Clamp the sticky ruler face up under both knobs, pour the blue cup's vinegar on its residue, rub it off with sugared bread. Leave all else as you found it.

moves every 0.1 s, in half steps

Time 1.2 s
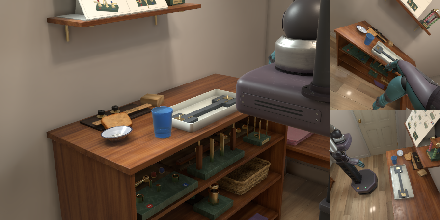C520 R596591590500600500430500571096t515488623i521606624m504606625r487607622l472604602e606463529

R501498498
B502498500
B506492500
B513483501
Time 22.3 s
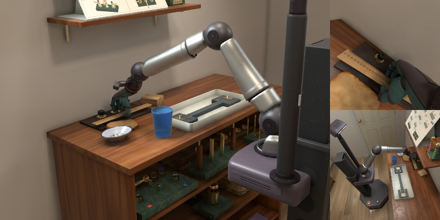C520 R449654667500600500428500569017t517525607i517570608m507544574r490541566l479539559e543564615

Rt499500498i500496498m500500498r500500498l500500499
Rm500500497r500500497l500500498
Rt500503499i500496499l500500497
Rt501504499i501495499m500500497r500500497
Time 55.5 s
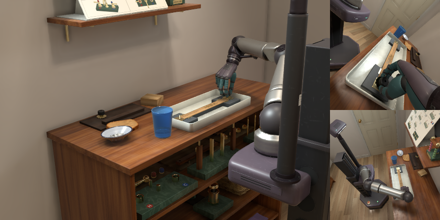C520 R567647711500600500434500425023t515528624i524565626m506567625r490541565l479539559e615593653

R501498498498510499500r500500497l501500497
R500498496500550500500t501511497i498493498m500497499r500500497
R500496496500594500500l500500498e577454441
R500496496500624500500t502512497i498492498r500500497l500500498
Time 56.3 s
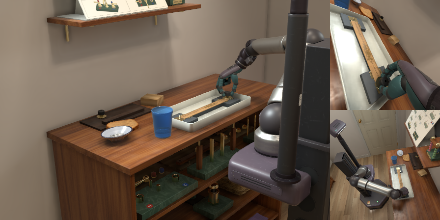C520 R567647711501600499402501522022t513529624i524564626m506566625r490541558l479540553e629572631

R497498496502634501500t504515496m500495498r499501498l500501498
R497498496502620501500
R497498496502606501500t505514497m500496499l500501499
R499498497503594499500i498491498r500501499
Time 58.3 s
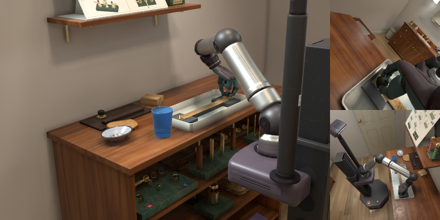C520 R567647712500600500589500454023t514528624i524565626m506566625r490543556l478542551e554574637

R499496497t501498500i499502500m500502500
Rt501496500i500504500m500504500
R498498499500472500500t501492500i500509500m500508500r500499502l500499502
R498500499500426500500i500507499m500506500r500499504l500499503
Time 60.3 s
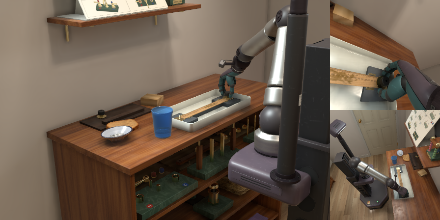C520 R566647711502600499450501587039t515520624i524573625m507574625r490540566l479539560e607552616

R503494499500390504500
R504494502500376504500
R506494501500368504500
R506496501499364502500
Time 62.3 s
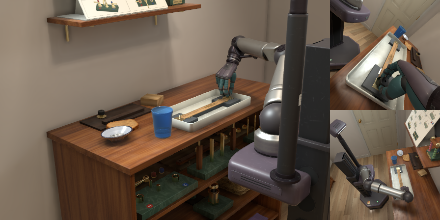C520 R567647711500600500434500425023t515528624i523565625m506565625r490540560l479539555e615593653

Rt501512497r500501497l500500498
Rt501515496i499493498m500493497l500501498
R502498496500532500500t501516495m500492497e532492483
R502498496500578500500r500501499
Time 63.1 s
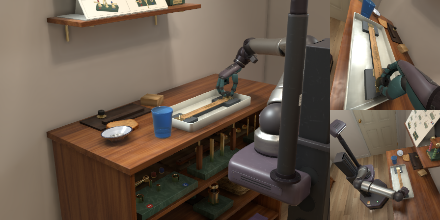C520 R567647711501600499400501493022t514528624i523564625m506566625r490542556l478541551e629580638

R498498495502638501500r500501499
R497498496502638501500
R497498496502626501500
R499498497502610501500
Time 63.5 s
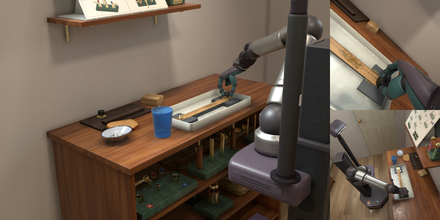C520 R566647711501600499427501568022t514529624i523564625m506566625r490543556l478542551e619559621

R499498497502598501500
R499498497503590499500
R499498497503584499500e377464466
R499498497500578500500
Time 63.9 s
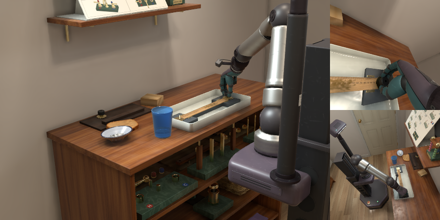C520 R566647711500600499475501597021t514529624i523564625m506566625r490543556l478542551e596549613

R499498497500578500500
R499498497500584500500
R498496499501592498500
R498496499501602498500
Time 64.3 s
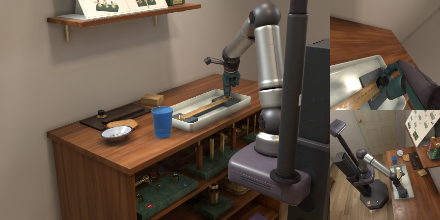C520 R566647711499600499524501597021t514529624i523565625m506566625r490543556l478542551e579548611

R500498500501616498500
R500496500501626498500
R500496500499634497500
R500496500499636497500t503512497
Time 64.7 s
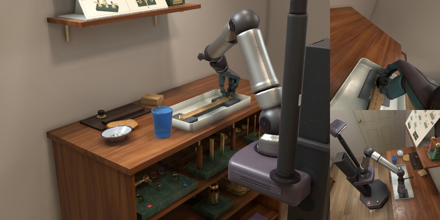C520 R566647712499600500584501555022t515529624i523565625m506566625r490543556l478542551e563555617

R500498500499636497500t503513496
R500498500500634500500t503514496i499492498e461588595
R503498499500634500500
R503496499499618502500t501509498i499495499m500494498
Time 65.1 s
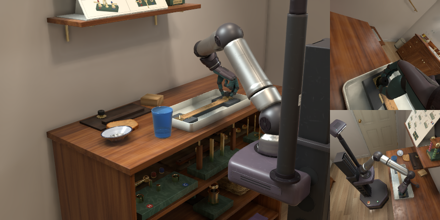C520 R566647712500600501597500475022t516529624i524564625m506566625r490543556l478542551e554569633

R501496498497576501500t500501500i500499500m500499500
R501496498499536502500t500498500i500502500m500502500
Rt500496500i500504500m500504500
R499498497500484500500t500493500i500507500m500507500r500499501l500499501
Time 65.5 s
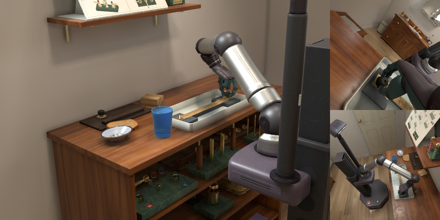C520 R566646712500600500583500444026t515527624i524567625m506568626r490543556l478542551e555576640

R499500497500440500500t500493500i500508500m500506500r500499502
R499500497500400500500t500496500i500504500m500503500r500498506l501498505
R499498497500376500500t500498500r500499505l501499504
R499496497500370500500l501499506e533412409
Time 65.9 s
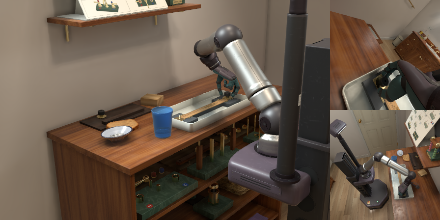C520 R566647712500600500599500489038t515521624i524573625m506574626r490541561l478540555e554567630

R497498496500368500500r500500502
R498498495501368498500r500500502l500499504
R498498495503366499500r500500502l500500502
R498498495502370501500r500500502
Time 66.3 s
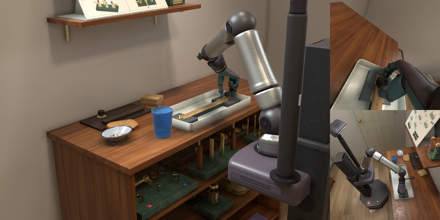C520 R566647712500600499577501564038t515520624i524573625m506573626r490541563l478539559e564553616

R501498494502378501500r500500502
R501498494502388501500r500500502
R502498496502400501500
R504498497502412501500
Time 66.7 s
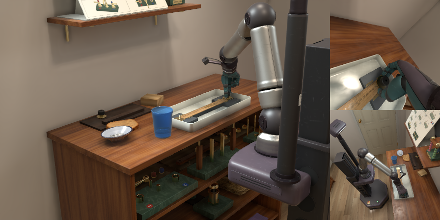C520 R566647711500600499524501597038t515520624i524573625m506573626r490541565l478539559e579548610

R505498498502420501500
R505496498502424501500t500505500i500495500m500494499e618512518
R503496499502422501500
R503496499501420503500m500494500
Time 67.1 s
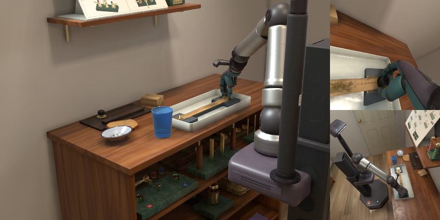C520 R566647710501600499470502595031t515523624i524569625m506570625r490541566l478539559e598549613

R503494499503424504500t500504500i500495500m500501500
R503494499503448504500t500504500m500501500
Ri500496500
Rt500501500i500499500m500497500
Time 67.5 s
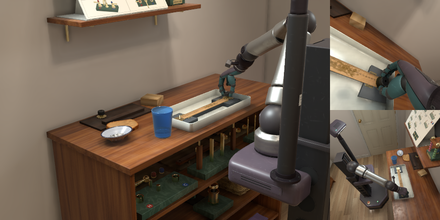C520 R566647711500600500439500579026t515527624i524566626m506570625r490541566l478539559e614555617

Rt500505499i499497499m500495499r500500499l501500499
Rt500508498i499496499m500494499r500500497l501500497
R501498498500506500500t500507498m500496498
R501500498500530500500r500500497
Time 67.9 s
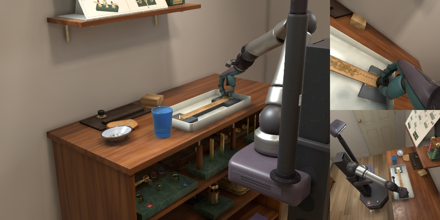C520 R566647711500600500439500579023t515529624i524565625m506568625r490541563l479539557e614555617

R499500497500558500500t501507499i500495499m500495499r500500497l500500498
R499498497500574500500t501506499i500496499l500500498
R499498497500578500500t501505499r500500497l500500498e380468470
R499498497500578500500t501506498r500500497l500501498
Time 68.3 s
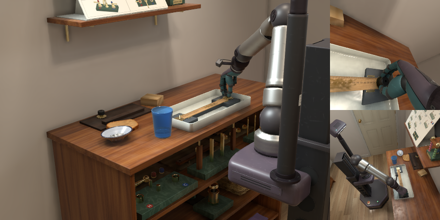C520 R566647711500600499474500596023t515529624i524565625m507569626r490540560l479540555e597549613

R498498499500580500500i499496499l500501498e396490483
R498498499501584498500
R500498500501592498500t502506499r500501498l500501498
R500498500501600498500
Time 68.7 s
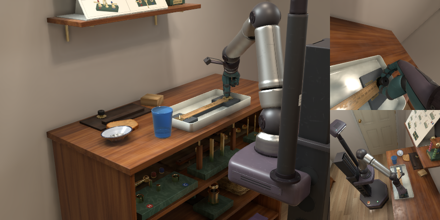C520 R566647711499600499524501597023t514529624i524565625m507569626r490541558l478541553e579548610

R500498500499610497500
R502498501499618497500r499502500
R502498501499624497500e425550560
R502498501499624497500
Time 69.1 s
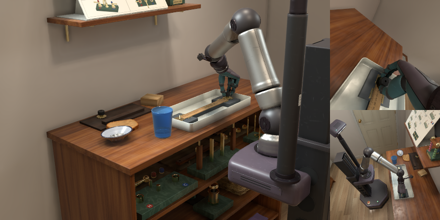C520 R566647712499600500575501566023t514528624i524565625m507568626r490542557l478541552e564554617

R503498499498624499500
R501500498498604499500t501503499i500498499m500498499
R500500496498566499500t499500500i500501500m500501500
Rt500497500i500504500m500502500
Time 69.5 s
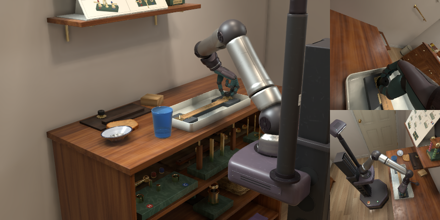C520 R566646712500600500600500499023t514529624i524564625m507570626r490543557l478541552e556564628

Rt500495500i500505500m500503499
R500500496500500500500t500493500i500507500m500504499r500499501l500500501
R501500498t500495500i499506500r500498504
Rt501497500m499500500r500500504l501498505
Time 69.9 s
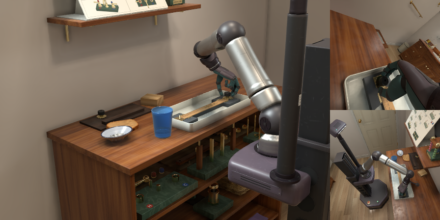C520 R566647712500600500600500496035t514523624i524571625m507574625r490542558l478541552e556565629

Ri499501500r500499506l500499503
Ri500499500r500499505
Rl500500502
hold
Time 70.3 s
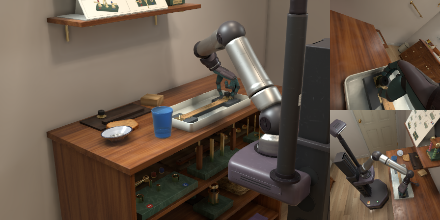C520 R566647712500600500600500496036t515522624i524572625m506572625r490541565l478540556e556565629

Rr500500501
R502498501l501500502
hold
hold
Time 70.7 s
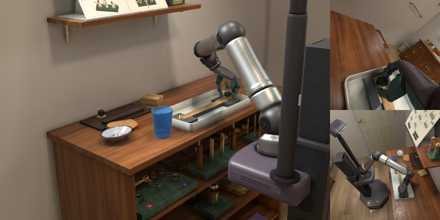C520 R566647712500600500600500496036t515522624i524572625m506572625r490541566l479540558e556565629

Rl500500501
Rl500499501
hold
Rt500504500i500496500m500495500
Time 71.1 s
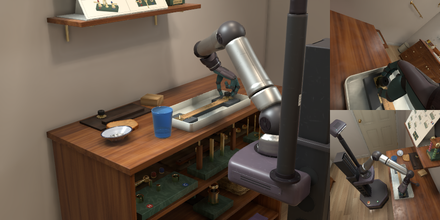C520 R566647712500600500600500496036t515522624i524572625m506572625r490541566l478539559e556565629

Rt500509500
Rt500504500i500496500m500495500
Rt500503500i500496500m501500500
Rt500498500i500496500
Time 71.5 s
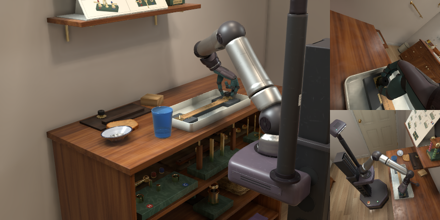C520 R566647712500600500600500496026t515527624i524567625m506569626r490541566l478539559e556565629

Ri500495500m500501499
Rt501506499i499497499m499495498
Rt501514496i499494498m499491497r500500497l501500498
Rt502521494i498491497m500488497
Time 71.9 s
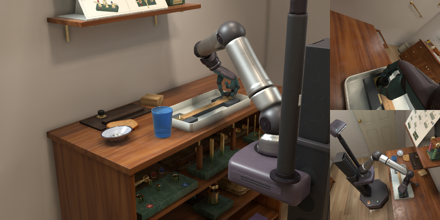C520 R566647712500600500600500496024t515529624i524566625m506568625r490540565l479539559e556565629

Rt501514496i499493498m500491498l501501497
Rt501512497i499494498m500492498r500500497l501501497
R501498498500502500500
R501498498500508500500r500500497l500500498
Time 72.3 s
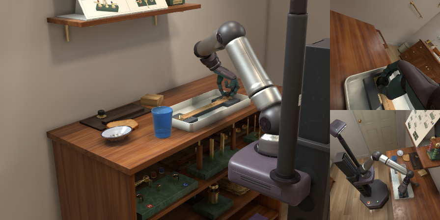C520 R566647712500600500600500496022t515529624i524565625m506568625r490540562l479540556e556565629

R501500498500534500500r500501497l500500498
R503500499500568500500t501513496m500491497l500500498
R503500499500592500500t502516495i498492498m500490496r500501497l500501498
R504498497500600500500t504518495i498491498m499489496l500501498
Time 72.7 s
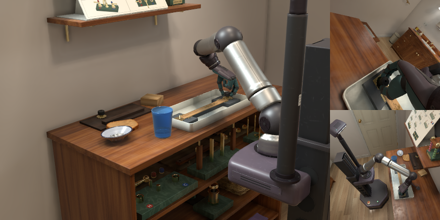C520 R566647713500600500593500463022t512530623i524565625m507568625r490541559l479540553e555572636

R502498496499574502500t506519494m499488496r500501498
Rl500501499
Rt507518494i499494498m499488495r500501499l500501499
R498498495500502500500
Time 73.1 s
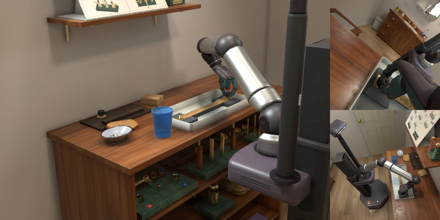C520 R567647713500600500577500436020t512530623i524563625m506568625r490542557l478541551e556579643

hold
hold
hold
Rt507514496i499495499m500490497
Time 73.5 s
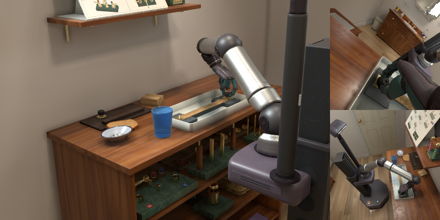C520 R567647712500600500576500435020t512531623i524563625m506568625r490542556l478542551e556579642

Rt503505499i499498500m500496499
Rt500499500i500501500m500501500
Rt499497500i500503500m500503500
Rt499495500i500505500m500505500
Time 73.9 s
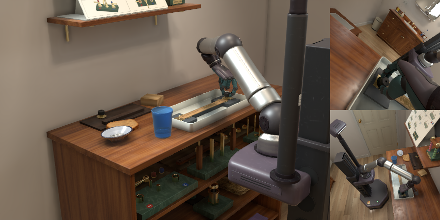C520 R567647712500600500577500436022t512529623i524564625m506569626r490542556l478542551e556579642

Rt501488500i500512500m500510499r500499504l500500502
Rt502490501m500506500l500499503
Rt503493501m500503500r500497505l501497504
Rr500499505l501498505
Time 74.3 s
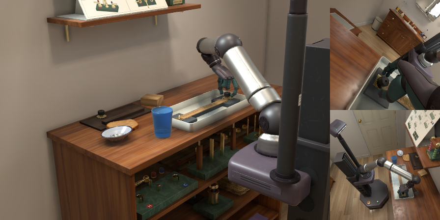C520 R566647712500600500577500436043t514518624i524576625m506577625r490541560l478540554e556579642

Rt501499500m500499500r500499505l500500503
Rr500501503l500500503
Rr500500502
R501496498l501499502
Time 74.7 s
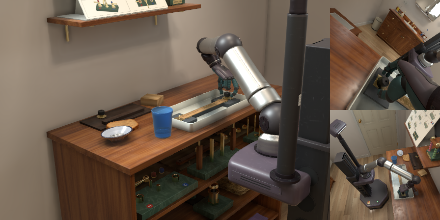C520 R567647712500600500576500436044t515518624i524576625m506577625r490540565l478540558e556579642

R501482498r500500501
R497466496500498500500e509490496
R473456490500484500500l500500501
R442456480500468500500
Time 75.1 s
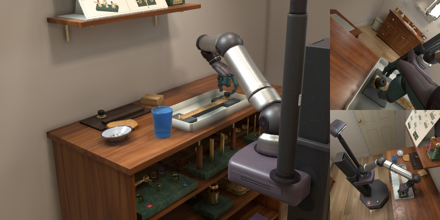C520 R565642712500600500578500438044t515517624i524576625m506577625r490540566l479539559e557577641

R406464468500450500500
R383474460500436500500
R369482457500428500500
R364486457500426500500
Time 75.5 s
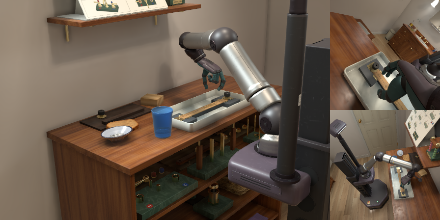C520 R546637706500600500595500469044t515517624i524576625m506577625r490540566l479539560e549570630

R363488456500426500500
R363492454500424500500
R363494454502424501500
R363496454501424503500
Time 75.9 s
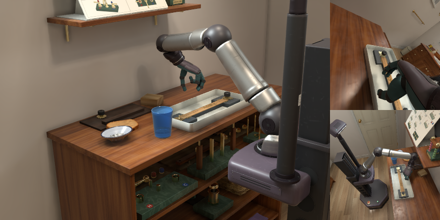C520 R525636699501600500600500509044t515517624i524576625m506577625r490540566l479539560e542566619

R364496457499426502500
R364498457500426500500e479496466
R364500457500426500500e481500472
R365500455502426501500
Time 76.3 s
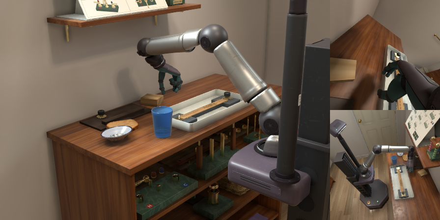C520 R497635691501600500582500558044t515517624i524576625m506577625r490540566l479539560e538565612

R365500455501424503500
R364502457501424503500
R366504458500424500500
R366506458500426500500
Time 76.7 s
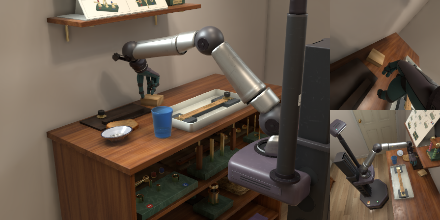C520 R475636684500600500552500586044t515517624i524576625m506577625r490540566l479539560e534567608

R366506458501426503500
R366508458501426503500
R371512458501428503500
R378514462499432502500
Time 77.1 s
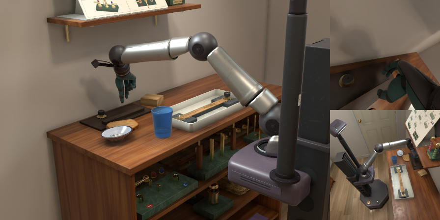C520 R451637676501600500508500600044t515517624i524576625m506577625r490540566l479539560e529572608

R394514468499442502500
R414512474499452502500
R440510481501464503500
R459506487501476503500
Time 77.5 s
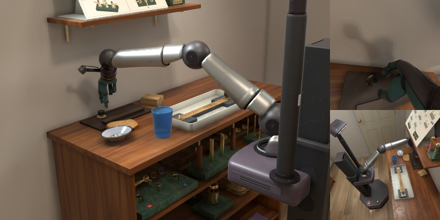C520 R431640670501600500471500596044t515517624i524576625m506577625r490540566l479539560e523579610

R480502494501486503500
hold
hold
hold
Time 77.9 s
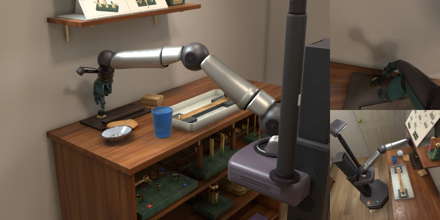C520 R428641669500600500465500594044t515517624i524576625m506577625r490540566l479539560e523580610

hold
hold
hold
hold
